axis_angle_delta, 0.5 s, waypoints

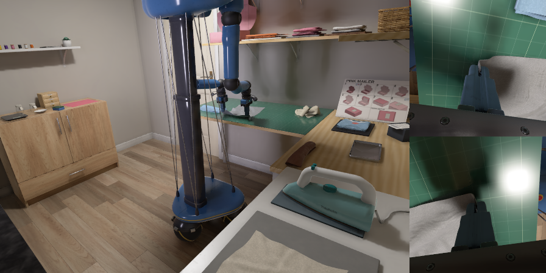R 386 -140 850, 10 0 -100, -100 0 -10, 2. L 386 91 850, 10 0 -100, 100 0 10, 2. Base. Camera -1202 -1094 1380, 70 62 -36, 65 -76 -6

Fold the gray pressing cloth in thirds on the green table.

right position: -6.8 0.0 -2.0; rotation: 0.00 1.00 0.00 11.5; gripper: 0.5
left position: -6.8 0.0 -1.9; rotation: 0.01 1.00 0.00 11.4; gripper: 0.5
base: 0.0 0.0 0.0
